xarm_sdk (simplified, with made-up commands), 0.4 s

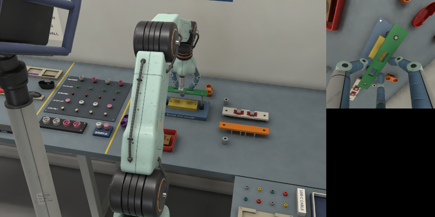R 526 -202 104, 4 -1 -100, 94 -33 5, 42, tips 0 -31 146, 24 15 146, -24 15 145. Base. Camera -628 -8 1002, 76 -7 -65, -12 -99 -2
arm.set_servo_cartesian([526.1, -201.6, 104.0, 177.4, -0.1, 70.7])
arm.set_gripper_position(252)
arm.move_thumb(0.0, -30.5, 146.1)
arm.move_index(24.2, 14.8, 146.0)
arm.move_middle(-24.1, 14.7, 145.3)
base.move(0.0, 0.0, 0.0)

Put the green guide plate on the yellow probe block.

arm.set_servo_cartesian([526.1, -201.4, 96.6, 177.6, -0.5, 70.7])
arm.set_gripper_position(166)
arm.move_thumb(0.0, -28.0, 145.5)
arm.move_index(23.3, 13.2, 145.4)
arm.move_middle(-23.5, 13.7, 145.3)
base.move(0.1, 0.0, 0.0)
